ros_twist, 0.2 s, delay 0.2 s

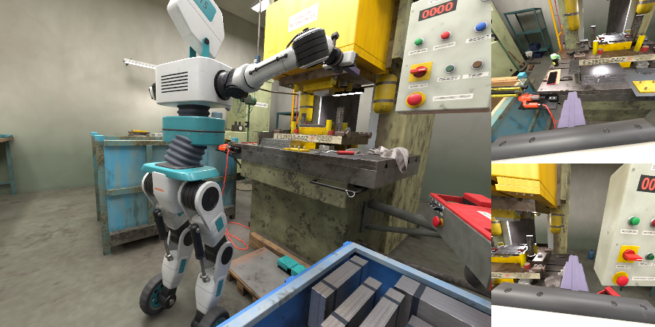R 488 -594 1184, 92 -37 -13, -39 -92 -7, 0. L 579 227 1047, 85 -15 -50, -17 -99 0, 0. Base. Camera -628 -729 890, 83 54 -16, 55 -83 4

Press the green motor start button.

right_twist: {linear: {x: -0.089, y: -0.186, z: 0.117}, angular: {x: 0.03, y: -0.31, z: -0.42}}
right_gripper: {position: 0.000}
left_twist: {linear: {x: 0.000, y: 0.000, z: 0.000}, angular: {x: 0.00, y: 0.00, z: 0.00}}
left_gripper: {position: 0.000}
cmd_vel: {linear: {x: 0.000, y: 0.000}, angular: {z: 0.00}}
